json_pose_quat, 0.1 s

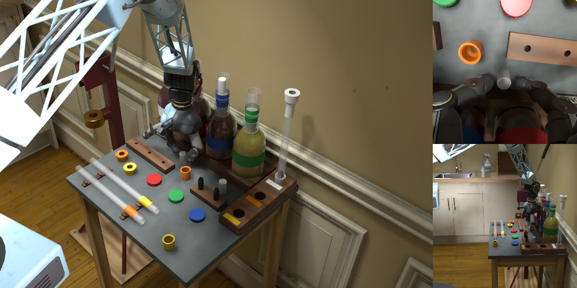R 762 38 49, 1 4 -100, 17 98 4, 34, tips 0 -29 176, 30 124 157, 0 28 178, -30 125 157. Camera -108 -548 935, 68 37 -63, 49 -87 1
{"arm": {"position": [0.762, 0.038, 0.049], "rotation": [0.005, 0.087, 0.996, 0.021], "gripper": 0.034, "thumb": [0.000, -0.029, 0.176], "index": [0.030, 0.124, 0.157], "middle": [0.000, 0.028, 0.178], "ring": [-0.030, 0.125, 0.157]}}

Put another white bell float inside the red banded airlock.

{"arm": {"gripper": 0.023, "thumb": [0.000, -0.023, 0.176], "index": [0.030, 0.124, 0.158], "middle": [0.000, 0.021, 0.178], "ring": [-0.030, 0.124, 0.157]}}
